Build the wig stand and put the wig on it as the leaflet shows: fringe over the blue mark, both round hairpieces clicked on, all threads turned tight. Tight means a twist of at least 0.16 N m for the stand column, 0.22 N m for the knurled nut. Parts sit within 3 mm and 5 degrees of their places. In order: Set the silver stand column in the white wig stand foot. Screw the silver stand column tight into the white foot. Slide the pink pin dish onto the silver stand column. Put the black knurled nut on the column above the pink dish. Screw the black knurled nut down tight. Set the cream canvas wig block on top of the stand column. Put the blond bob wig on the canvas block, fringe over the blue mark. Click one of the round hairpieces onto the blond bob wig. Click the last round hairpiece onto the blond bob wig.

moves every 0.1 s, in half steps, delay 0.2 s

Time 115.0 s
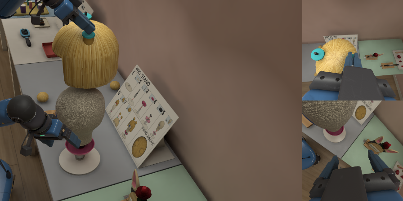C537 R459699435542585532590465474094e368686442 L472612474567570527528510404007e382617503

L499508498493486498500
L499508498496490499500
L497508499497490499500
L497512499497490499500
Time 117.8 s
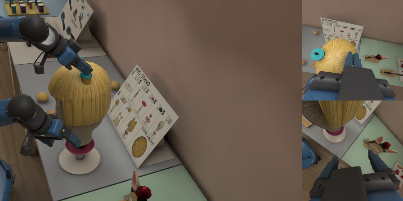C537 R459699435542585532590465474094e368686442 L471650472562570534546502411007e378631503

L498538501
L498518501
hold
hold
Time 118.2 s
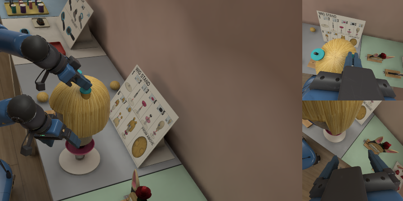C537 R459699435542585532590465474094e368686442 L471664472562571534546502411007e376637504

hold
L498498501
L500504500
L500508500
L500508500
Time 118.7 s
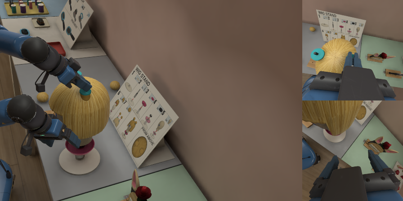C537 R459699435542585532590465474094e368686442 L471665472562571534546502411007e376637504

L498506501500500500500
L498506501
L498506501
hold
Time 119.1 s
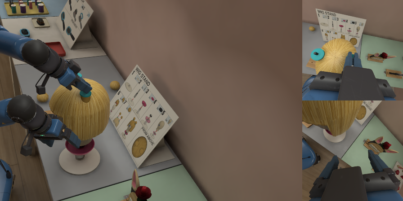C537 R459699435542585532590465474094e368686442 L471667472562571534546502411007e376638505

hold
L500502500
L500506500
L501508502
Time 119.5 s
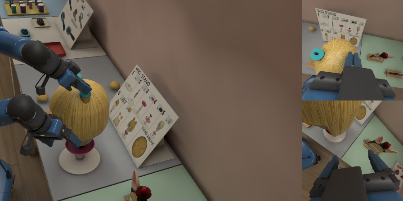C537 R459699435542585532590465474094e368686442 L471667472562571534546502411007e376638505

L499512503
L500498500
hold
hold
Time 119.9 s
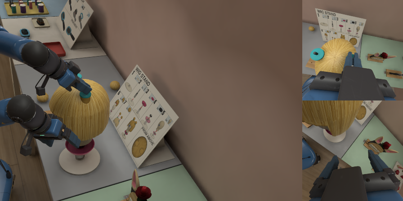C537 R459699435542585532590465474094e368686442 L471667471563570534546502411007e376638504

hold
hold
hold
L499500503500500500525
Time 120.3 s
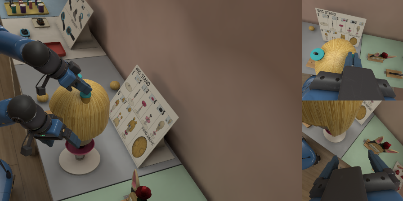C537 R459699435542585532590465474094e368686442 L471667471562571534546502411007e376637504

hold
hold
hold
hold
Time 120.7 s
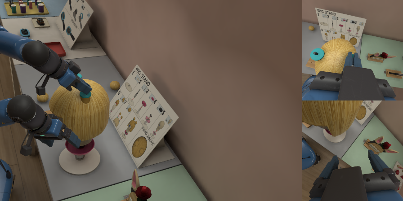C537 R459699435542585532590465474094e368686442 L471667472562571534546502411007e376638505

hold
hold
hold
L485482492
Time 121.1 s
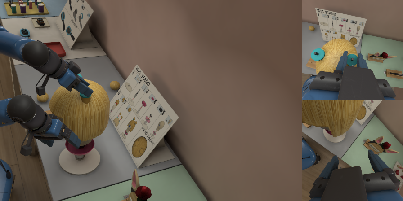C537 R459699435542585532590465474094e368686442 L471668472562571534546502411032e376638505

L470466485496502501500
L465468484485508505500
L465476490475516508507
L461486510471520507500
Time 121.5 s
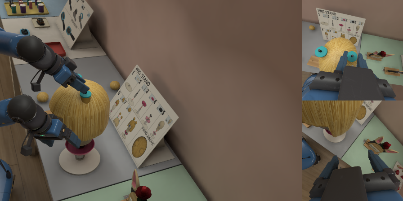C537 R459699435542585532590465474094e368686442 L467663469562572531545500411032e374639504

L456496533473520507512
L446508561482516502500
L438518583491514497519
L433532599501508496500
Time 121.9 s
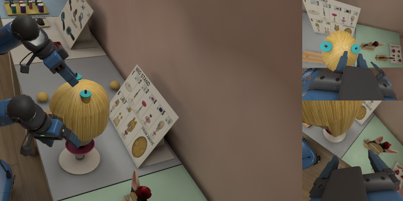C537 R459699435542585532590465474094e368686442 L458660473561579507532483407038e371654512

L433540606507504496508
L434548607509502495500
L433556606510502497507
L434562601510500499500
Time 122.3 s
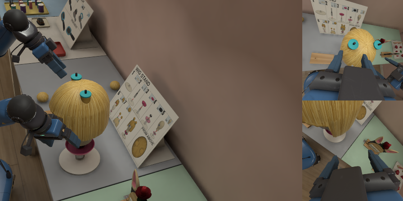C537 R459699435542585532590465474094e368686442 L444668495564577503525482405059e360674527

L433568597511500501506
L432572595509500503500
L431574592509498503508
L430576588508498504500
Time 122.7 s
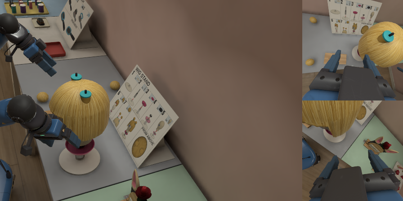C537 R459699435542585532590465474094e368686442 L431680514565576507524488404072e342688543

L431578585506500504500
L432580583506500504500
L432584581506500504500
L431584579504502505500
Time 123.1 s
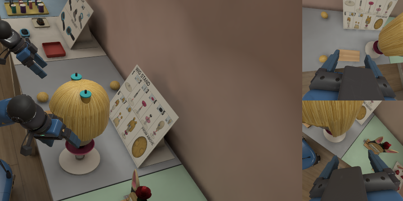C537 R459699435542585532590465474094e368686442 L414699536563577511524494403080e319694558

L433586578502502506500
L434588576502500506500
L436590575502500506500
L444594573502502506500
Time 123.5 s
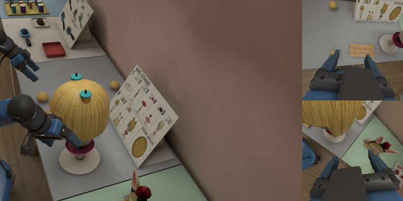C537 R459699435542585532590465474094e368686442 L400718554560579512523497403080e293692567

L455602569502504506500
L479604557501504508500
L500598544501502508500
L517576526502502506500
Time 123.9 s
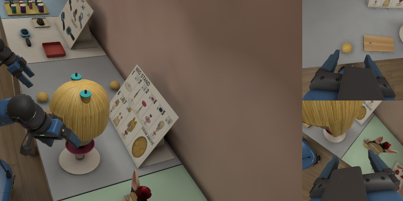C537 R459699435542585532590465474094e368686442 L388739570556582511521499402080e276686560

L521552512501502504500
L514524506
hold
hold
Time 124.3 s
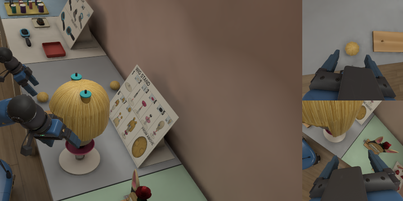C537 R459699435542585532590465474094e368686442 L392754575553584511520500402080e282689556

hold
L509516501
L518534503
L525546505
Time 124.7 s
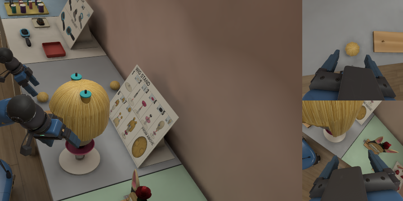C537 R459699435542585532590465474094e368686442 L392755575553584511520500402080e283689556

L529548505
L525538505
L516524503
L507512502
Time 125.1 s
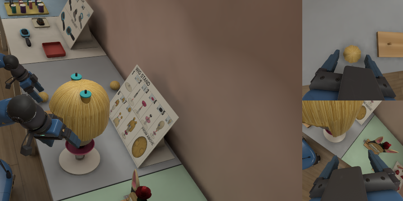C537 R459699435542585532590465474094e368686442 L398765576553584511520500402080e290691557

hold
hold
L500500500500500500460
L500500500500500500460
L500498500500500500460
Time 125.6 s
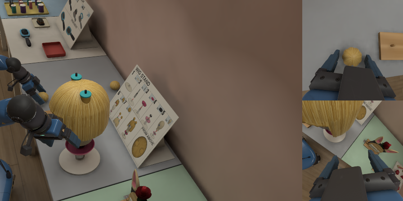C537 R459699435542585532590465474094e368686442 L399767576553584511520500402080e293692558

hold
hold
L500500500500500500460
L500500500500500500490
L500500500500500500490
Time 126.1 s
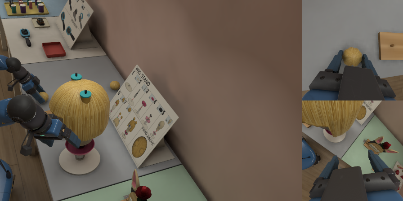C537 R459699435542585532590465474094e368686442 L399767576553584511520500402057e293692558

L500500500500500500490
hold
L500496500
L499476498
L501450497500502500500
L508418491498510501500
L515394481498516501500
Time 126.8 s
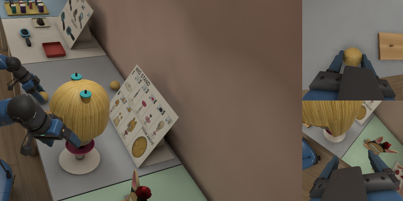C537 R459699435542585532590465474094e368686442 L399765576553584511520500402056e293692558

L527384466501518502500
L537384452501518502500
L549388442498516501500
L555394436497514499500
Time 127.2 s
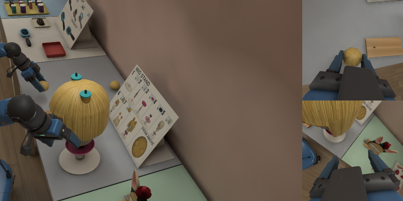C537 R459699435542585532590465474094e368686442 L403744572554584505510500401056e292692558

L558398431497514499500
L559400428497512499500
L560400426497512499500
L561402423499514496500
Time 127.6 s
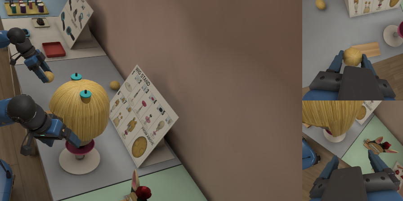C537 R459699435542585532590465474094e368686442 L413720558554584499499499400056e305694561

L561404423498512494500
L561406422496512495500
L560406420496512495500
L560408420498512492500
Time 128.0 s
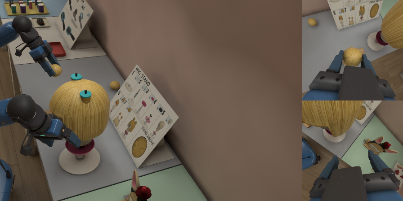C537 R459699435542585532590465474094e368686442 L427699541556583493490498400056e327693558

L560410418499514490500
L559410416499514490500
L558412414498514492500
L558416412498514494500
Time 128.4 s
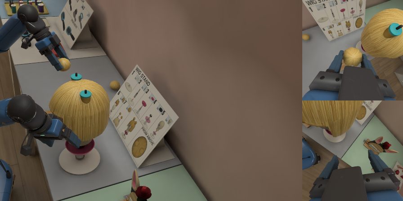C537 R459699435542585532590465474094e368686442 L440678523559579486481497402056e349686549

L556426413501516497500
L551438416504518501500
L537468438507520508500
L519498462507520515500
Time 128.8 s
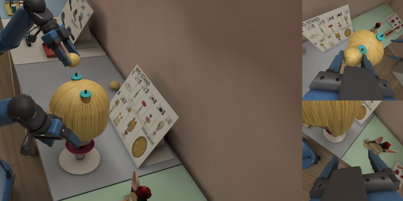C537 R459699435542585532590465474094e368686442 L453660504560577480470498405056e367673538

L507520483504514513500
L501528497502506508500
L498518501
hold
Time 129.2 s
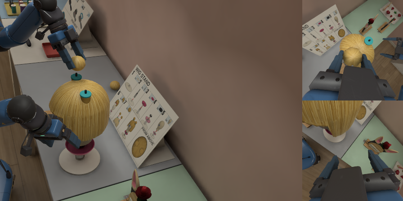C537 R459699435542585532590465474094e368686442 L458658494550583476458500409056e375664532

hold
hold
hold
hold
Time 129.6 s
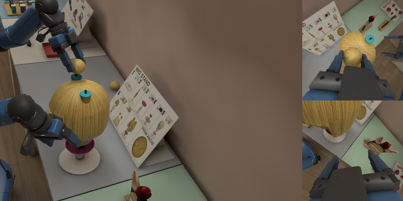C537 R459699435542585532590465474094e368686442 L458661494549584476457499410056e374664533

L501500502
hold
L501500502
hold
